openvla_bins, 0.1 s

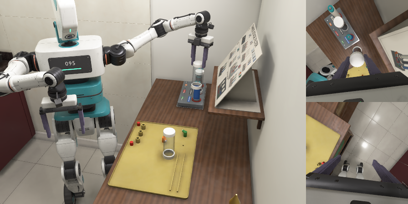R -365 127 1194, 1 85 53, -99 10 -14, 128. L 252 -210 1580, 0 84 54, 80 32 -51, 56. Base. Camera 985, -1 -85 -53

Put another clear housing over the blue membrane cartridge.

128 128 128 128 128 128 255 132 115 141 129 117 121 91 128 128 128
